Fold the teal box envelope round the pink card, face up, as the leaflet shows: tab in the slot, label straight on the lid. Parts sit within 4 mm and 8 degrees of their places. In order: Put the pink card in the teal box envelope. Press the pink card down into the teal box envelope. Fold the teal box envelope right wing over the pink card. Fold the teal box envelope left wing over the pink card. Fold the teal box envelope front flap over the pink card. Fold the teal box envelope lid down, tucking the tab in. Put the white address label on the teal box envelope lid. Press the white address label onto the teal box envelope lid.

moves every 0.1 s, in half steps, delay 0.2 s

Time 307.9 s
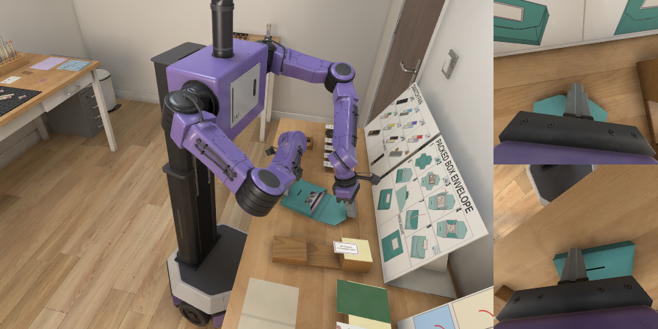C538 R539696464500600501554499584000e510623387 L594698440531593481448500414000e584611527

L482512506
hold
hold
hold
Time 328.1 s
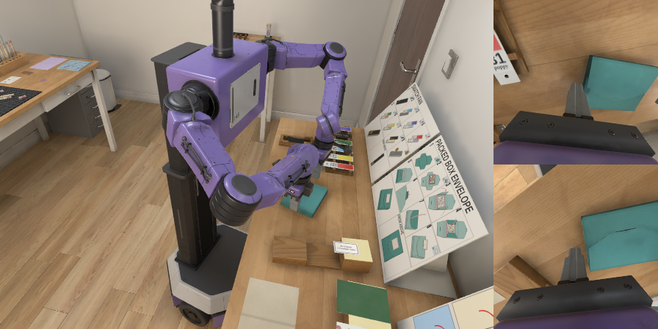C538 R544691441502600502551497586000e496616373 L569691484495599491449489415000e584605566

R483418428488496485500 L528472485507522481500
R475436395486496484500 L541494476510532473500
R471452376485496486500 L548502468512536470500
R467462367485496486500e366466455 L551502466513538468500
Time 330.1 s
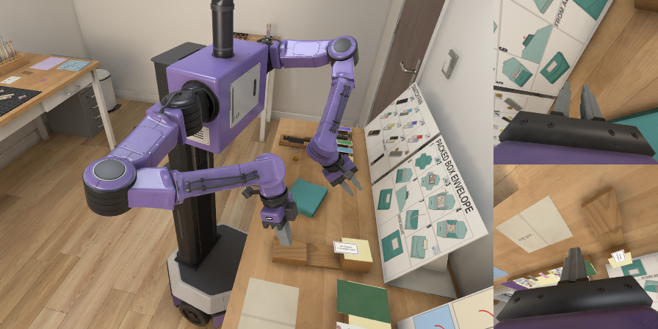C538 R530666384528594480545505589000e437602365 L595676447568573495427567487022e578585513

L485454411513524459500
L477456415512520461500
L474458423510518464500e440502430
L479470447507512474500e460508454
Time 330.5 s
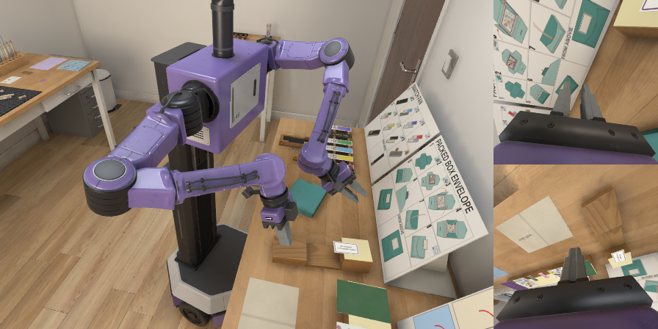C538 R530666384528594480545505589000e437602365 L593669431583554489446584503022e568583498

L487484471
L495494490
hold
hold
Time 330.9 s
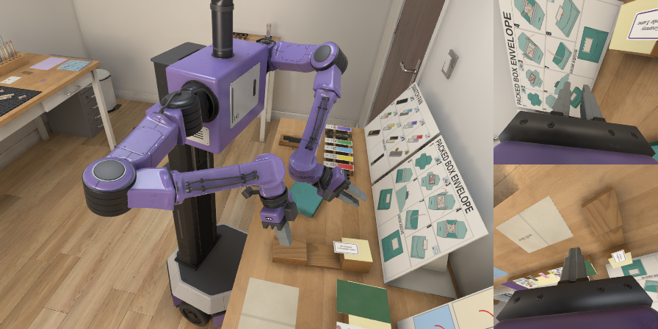C538 R530666384528594480545505589000e437602365 L591666426587547487453588507022e563584493

hold
B500500502
B500500508
B500500517
B500500526
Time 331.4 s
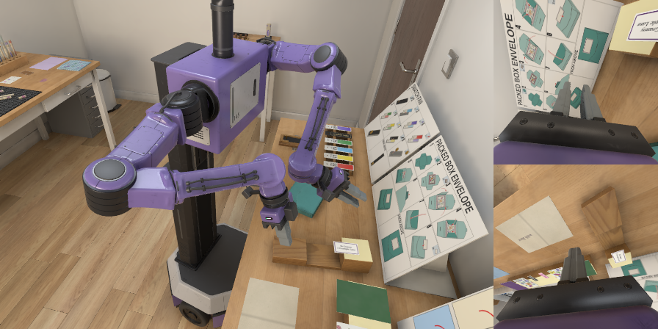C538 R530666384528594481545505589000e438602365 L591666426587547487454588507022e563584493

L502500504 B500500535
B500500543
R502498501 B500500550
B500500557
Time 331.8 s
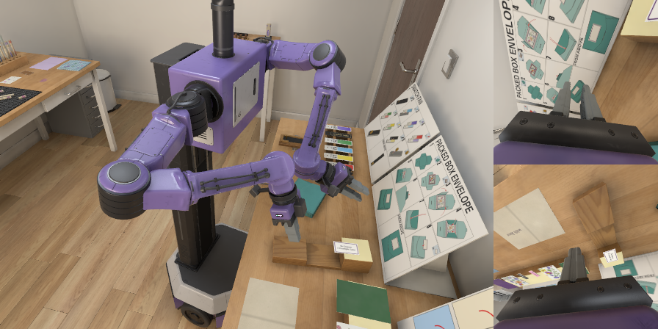C538 R539666389529594483538505593000e451602362 L596666436588547494453588503022e563584502

L501500503 B500500564
R501500503 B500500569
B500500574
R501500503 B500500578
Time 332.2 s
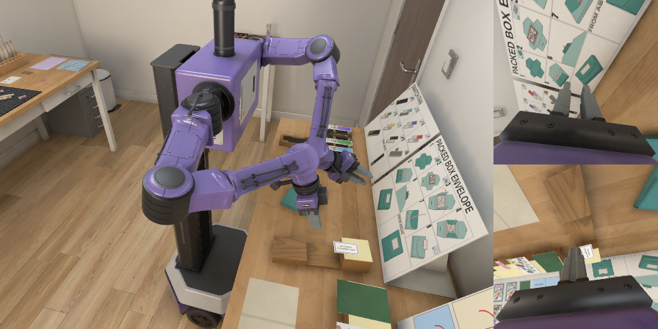C538 R559666405532594489519505598000e476602361 L606666463587547512453588494022e561584519

B500500582
B500500584
B500500585
B500500586
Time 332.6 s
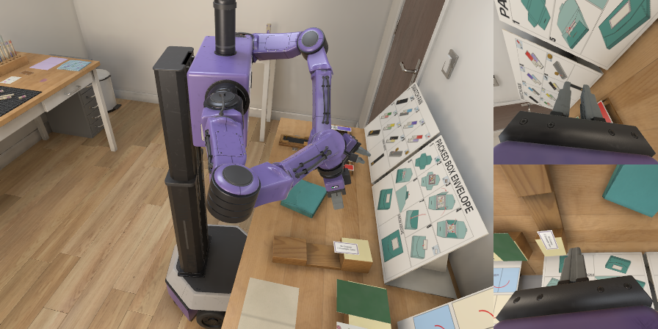C538 R576666425534594496498505600000e508602365 L610666491583547529456588484022e553584539

L499498502 B500500585
B500500584
B500500581
B500500578
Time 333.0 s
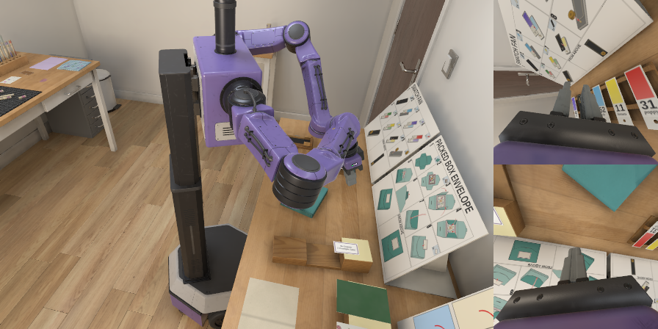C538 R592666457533594505471505595000e539602378 L606666529572547551462588473022e540584558

L500500500 B500500573
B500500568
B500500562
B500500556
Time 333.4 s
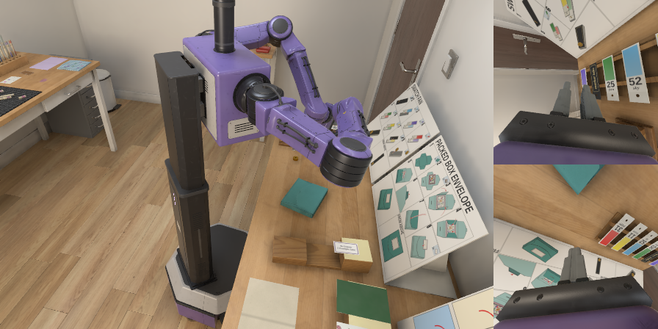C538 R598666484532594512451505587000e563602396 L596666558559547565469588465022e525584572

L499500497 B500500548
B500500540
B500500532
R499500497 B500500524
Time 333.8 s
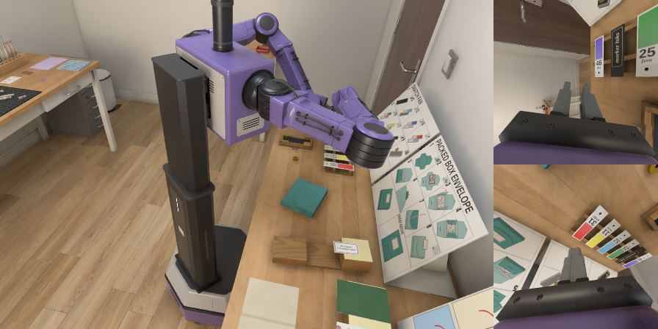C538 R598666503529594517439505579000e577602410 L586666575549547573474588461022e514584578

L501500498 B500500515
R500500496
B492500501
L501498498 B478500500
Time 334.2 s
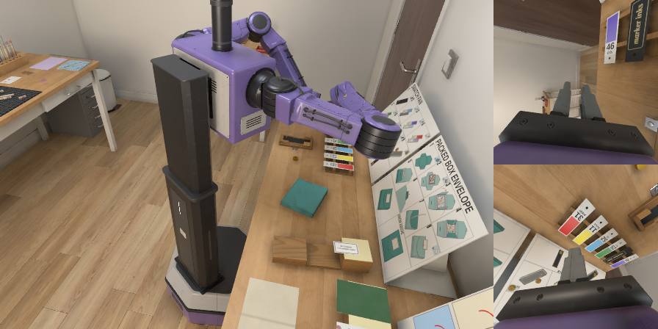C538 R598666509529594518435505576000e581602416 L582666581545547576476588459022e510584580

B463500500
B451500500
B443500500
B440500500
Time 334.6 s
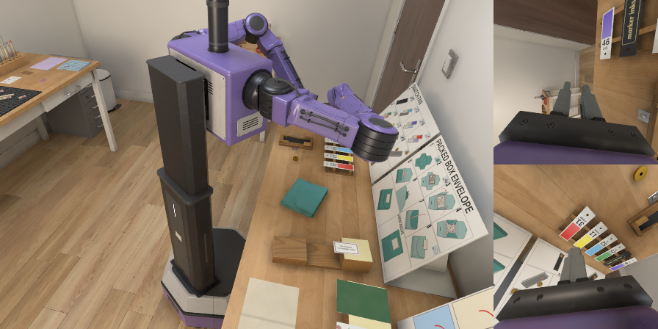C538 R588666500528594518435505576000e571602406 L573666572545547576476588459022e500584571

B442500500
B448500500
B459500500
B473500500
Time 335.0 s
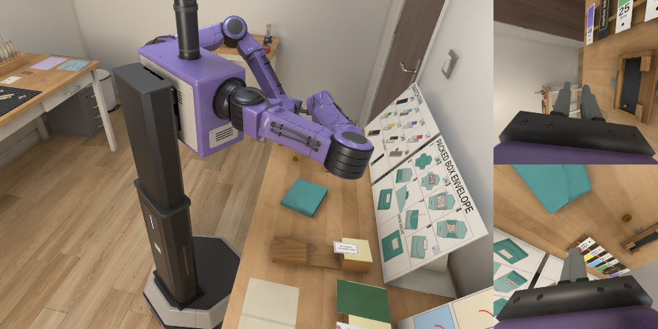C538 R571665485529594518435505576000e552602390 L556666557545547576476588460022e482584556

hold
B498500496
B501500488
B500500478
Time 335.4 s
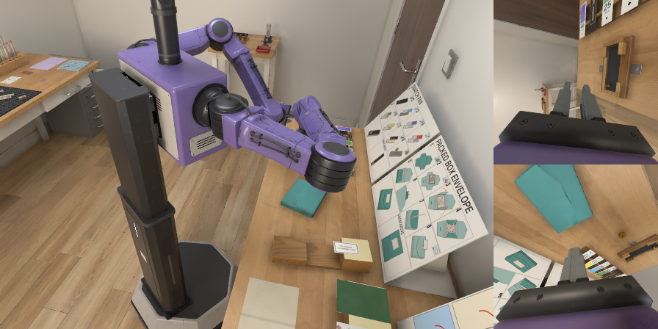C538 R564665478529594518435505576000e547602386 L549666551546547576476588460022e477584551

L497496493 B500500469
B500500461
R499498497 L500500496 B500500453
B500500445
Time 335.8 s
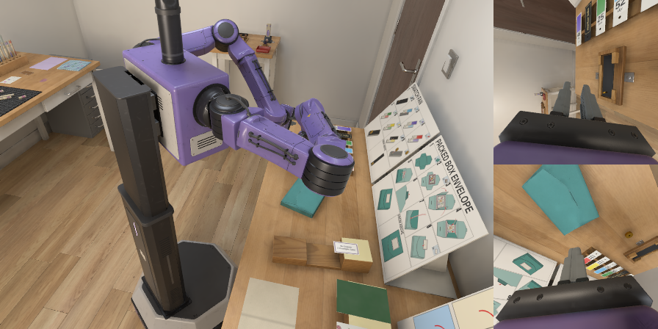C538 R565666470530594516440505580000e540602377 L554666543550547572473588461022e483584547

B500500439
B500500433
R498500496 B500500428
L499498497 B500500423
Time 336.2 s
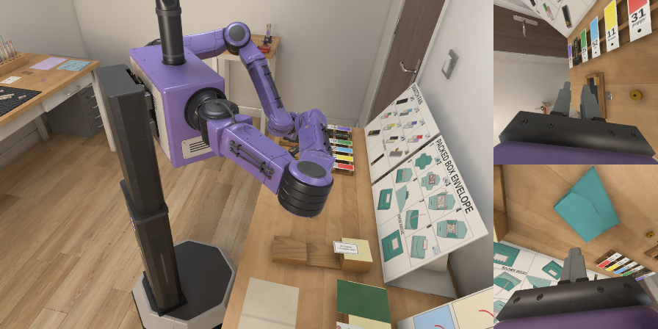C538 R563666446532594510456505590000e523602361 L567666520563547562466588467022e497584538

R498500499 B500500419
B500500417
B500500415
L498500499500502500500 B500500415
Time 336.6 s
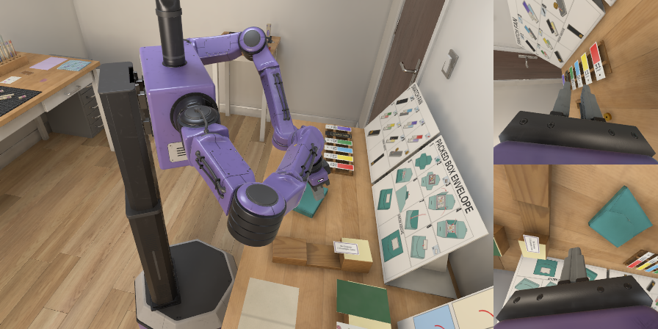C538 R555666417534594502478505597000e495602344 L575666488576547545460588476022e511584522

B500500415
B500500416
B500500418
B500500421
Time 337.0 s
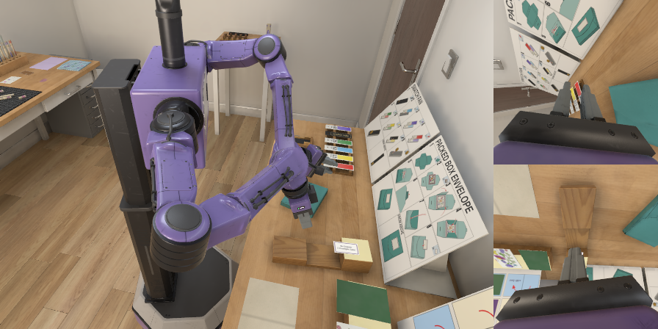C538 R539666390533594494503505600000e463602333 L576666454585547525455588487022e523584503

B500500426
B500500431
L501498503 B500500437
B500500443
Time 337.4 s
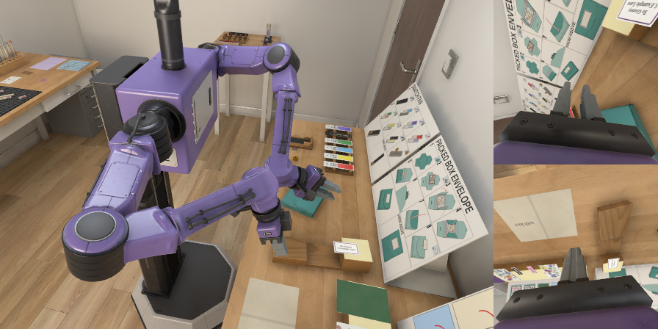C538 R522666372532594488522505597000e433602331 L571666427588547508453588496022e528584483

B500500450
R502500501 B500500458
L501500503 B500500467
B500500475
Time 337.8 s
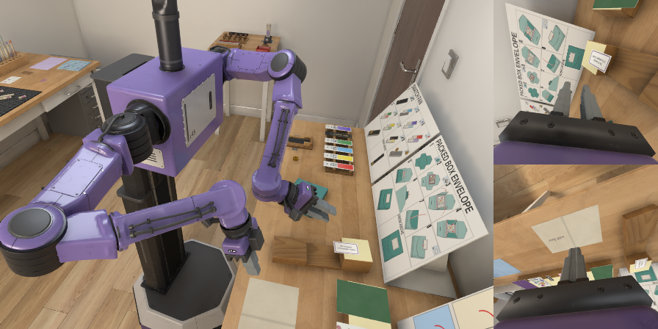C538 R505666360529594483538505593000e413602333 L563666406588547494453588503022e530584470

L502500504500498500500 B500500484
R502500504 L502500504
hold
hold
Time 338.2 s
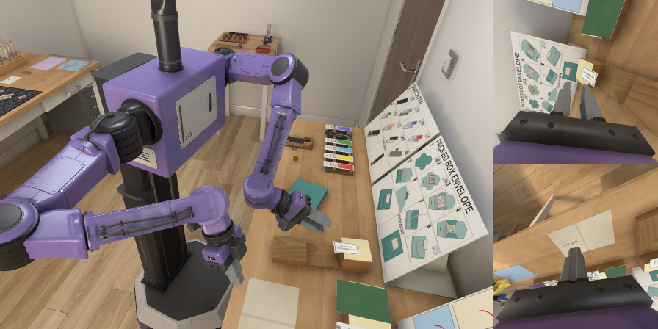C538 R498666356528594481544505590000e406602335 L558666399588547488453588506022e530584465

hold
hold
hold
L511530502499498494500e507536497
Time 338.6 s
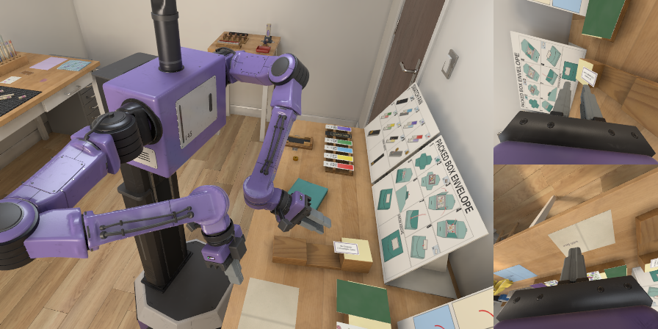C538 R499666356528594481543505590000e407602335 L559666399588547489453588506022e530584465

L521558504499496490500e510570495
L525574506498496487500e512588496
L523566505499496490500e509586496
L514544504500498493500e510562504
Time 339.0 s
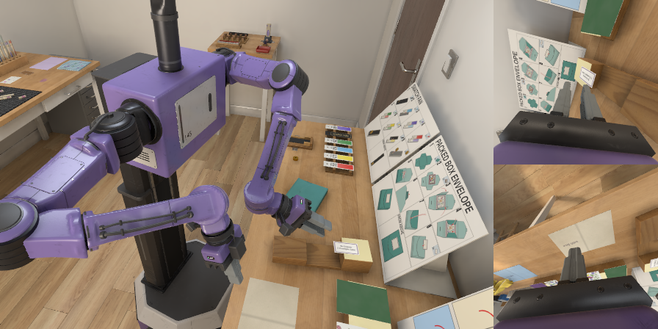C538 R499666356528594481543505590000e407602335 L561672399589544490457590505022e531592464

L508524502e507538504
Le504518505
L502504501
hold
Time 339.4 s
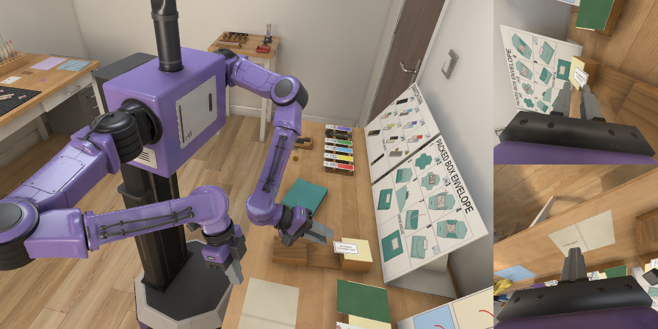C538 R499666356528594481543505590000e407602335 L563678400591541491459591504022e532600465

hold
hold
L510522499499500497500
L521544496500500493500e498554503
L538552495e500570504
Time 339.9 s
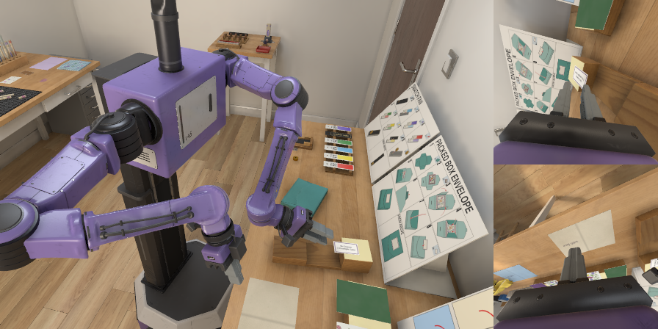C538 R499666356528594481543505590000e407602335 L563678400591541491459591504022e532601465

L547544496499500494500
L547528496
L537516497
L523508498
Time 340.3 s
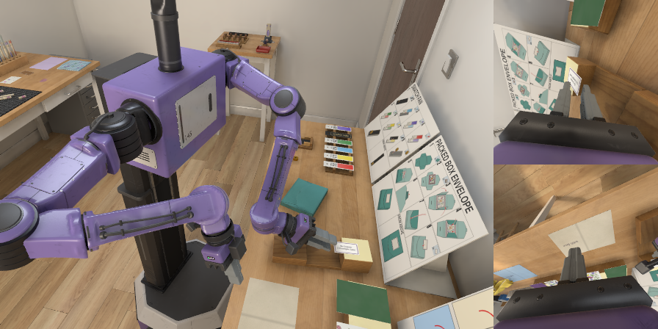C538 R499666356528594481543505590000e407602335 L569686399592538491462593504022e532610466

hold
hold
L502500501500500500497
hold
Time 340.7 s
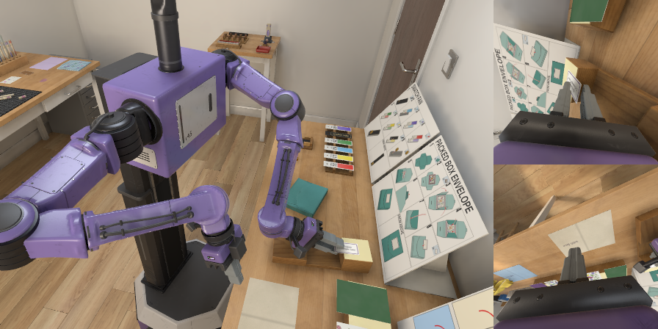C538 R499666356528594481543505590000e407602335 L573687399592537491463593504022e532612467

L500500500500500500497
hold
L500500500500500500497
hold
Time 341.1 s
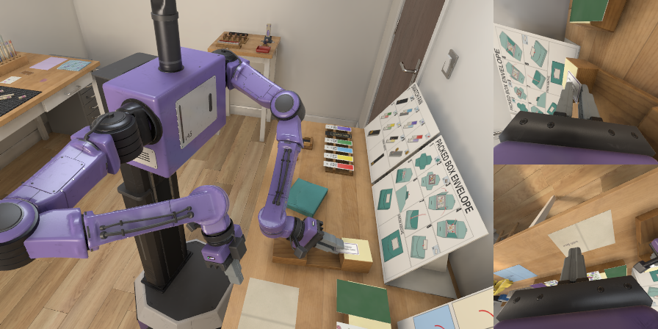C538 R499666356528594481543505590000e407602335 L573687399592537491463593504016e532612467

L499498502500500500497
hold
L500500500500500500497
L500500500
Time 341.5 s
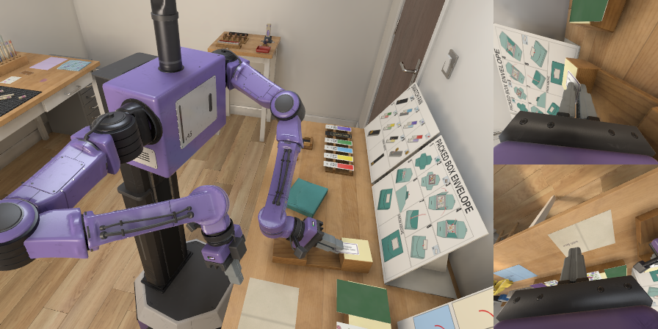C538 R499666356528594481543505590000e407602335 L573687399592537491463593504010e532612467

L500500500500500500497
L503488499
L506476499
L506450499
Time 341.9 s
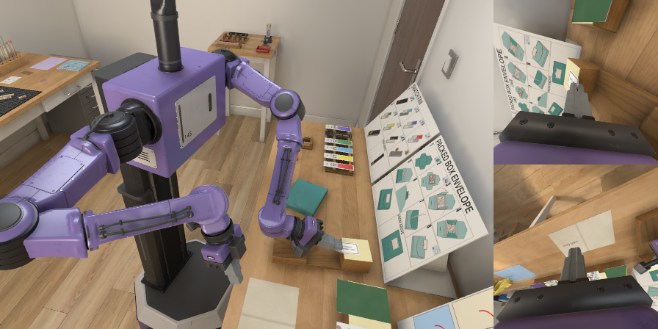C538 R498666356528594481543505590000e407602335 L573687399592537491463593504000e532612467

L505436503500502500500
L504442517502514504500
L503460530505528508500
L502476543508540510500
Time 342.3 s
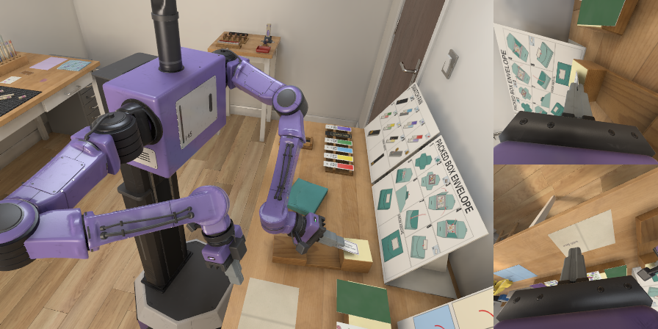C538 R499666356528594481543505590000e407602335 L573680399592537490463593504000e535604469

L498482548507546511500
L496484552507548511500
L494484552507548511500
L492486551507548511500
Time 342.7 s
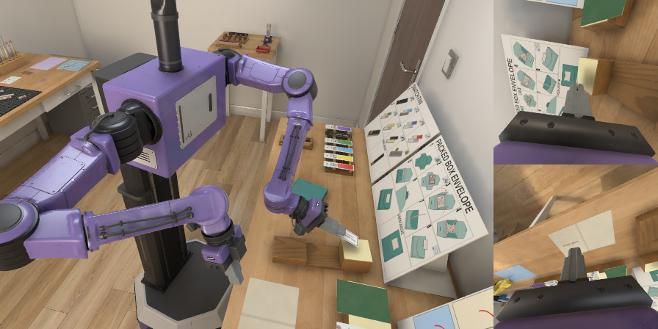C538 R499666356528594481543505590000e407602335 L574675405586543473460590516000e544595482

L494486552509548512500
L494486552509548512500
R503500507 L494484552509548512500
R517502534504500500500 L491486553507548511500
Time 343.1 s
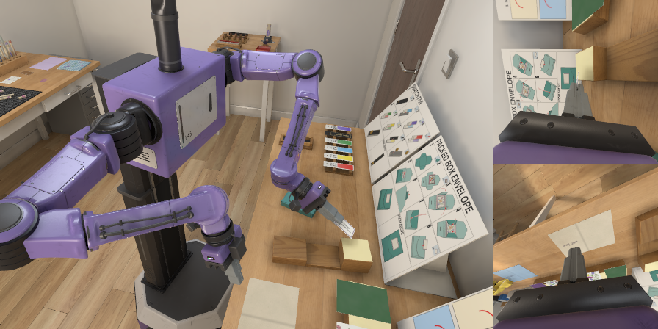C538 R499666356528594481543505590000e406602335 L573673413574549454461587530000e550588500

R535504566511500502500 L490486555507548511500
R553504596516502505500 L490490555507548511500
R564504614518502504500 L491494556507548511500
R568504622518502504500 L491496556505548510500
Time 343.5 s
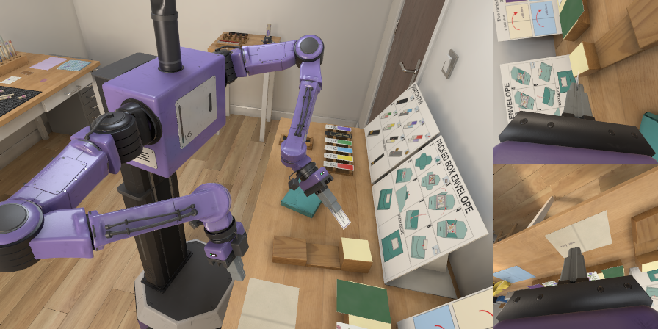C538 R503666364527595485544502590000e415601333 L571670423554556437466583545000e551584519

R569506625520500503500e639502503 L490498558504548509500
R568506626521500504500e635512517 L489498556500548507500
R567506628521500504500 L489502556498550503500
R569504629521502504500 L490504558494550501500
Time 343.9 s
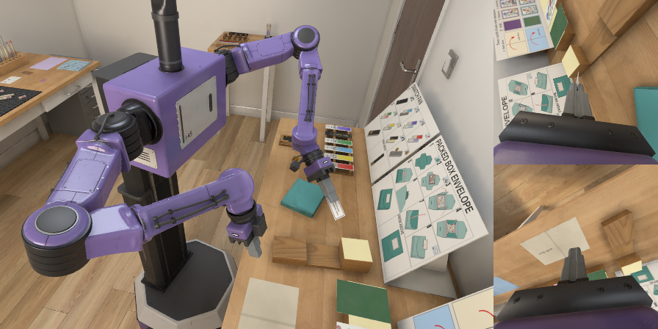C538 R513667380525597493544495589000e437601332 L570670430535560428474580554000e548583536

R569506629521502504500 L491508560493550500500
R570506630521502504500 L491510560493550500500
R570506627521500504500e610532558 L490512562493550500500
R570504627521500504500 L490514562494550501500
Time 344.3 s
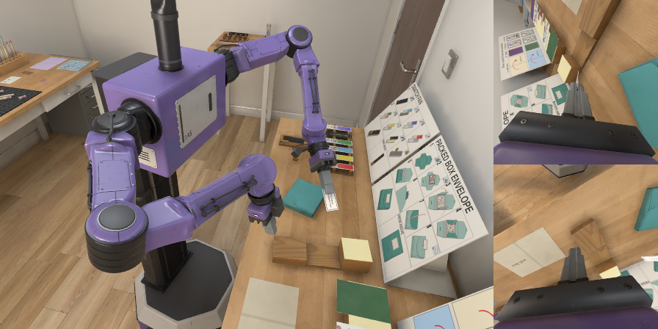C538 R525668403522597505546485588000e457603338 L568670440512558419490582557000e543590551

R568504626521500504500 L489514564494550501500
R570504627521502504500 L489512564493550500500
R570504627521502504500 L489512564493550500500
R569504625521502504500e575536584 L489512564493550500500
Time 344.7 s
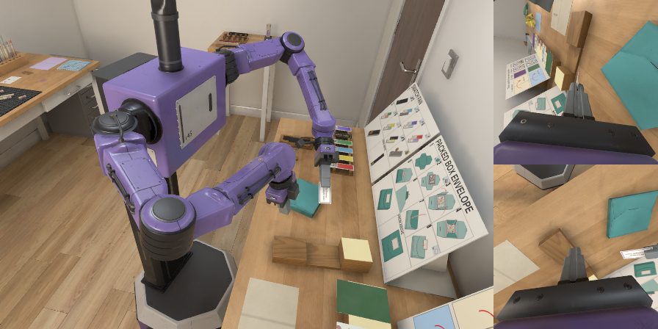C538 R535669420520597514546478586000e474608349 L567672449492556417503583555000e539597558

R565504620520502503500 L489512564493550500500
R558504601518502502500 L489512564493548500500
R545502579514500499500 L489510559493546500500
R529500548510500499500 L492506544494534501500
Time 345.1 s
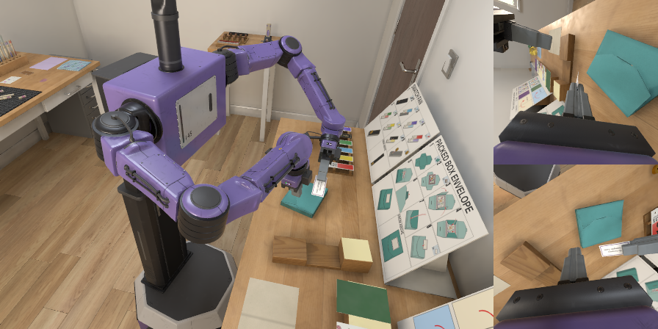C538 R545669440518595524548470583000e485612362 L566674459470552420517585549000e539600558

R516500524 L494504525497520501500
hold
hold
hold
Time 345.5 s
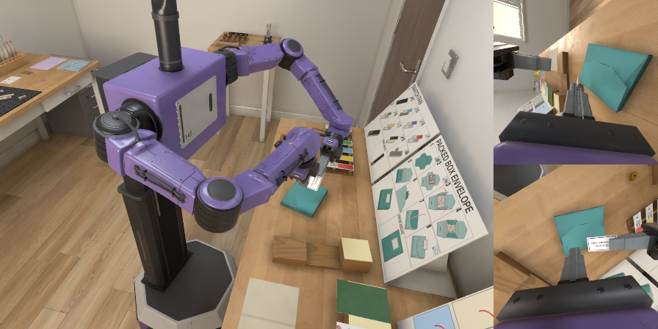C538 R550670448518594529548466581000e488614367 L565675466456550425525587543000e540601557

hold
R509528508 L496528491491500506500
R518556516 L490552482481500512500
R521570520 L488564478476500516500
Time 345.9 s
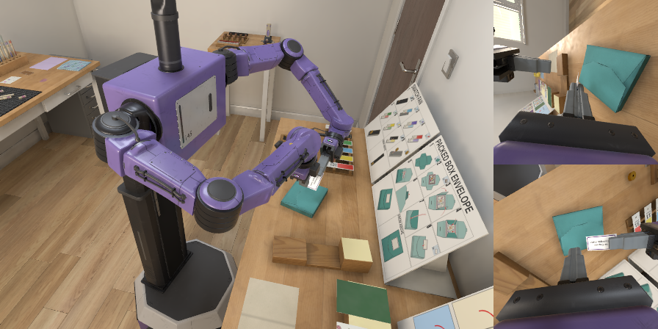C538 R550670448518594529548466581000e488614367 L565676466456550425525587543000e540602556

R522564518 L491558480476500516500
R514544511 L495540485484500511500
R507526507 L495524492
L496512495
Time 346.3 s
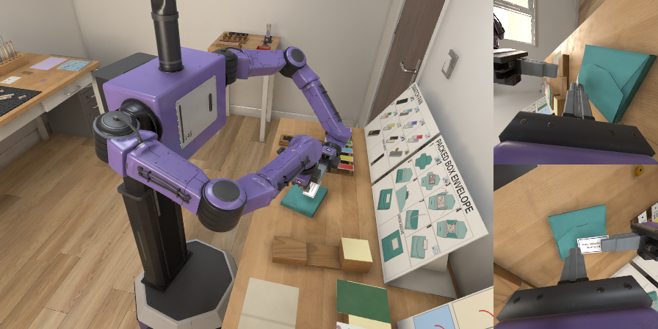C538 R554681451517594529548466581000e490619372 L563685463451536420517593531000e543610550

R502504501
R502502501
L500502500
hold
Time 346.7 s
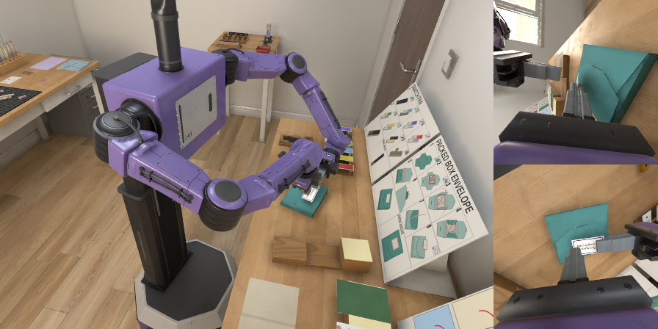C538 R554682451518594529548466581000e490620373 L563687462451534420517594530000e544612549

hold
hold
R515518514 L503508499501498498500
R528536527 L506514499504498498500
R535546535500498500500 L506518499506496499500
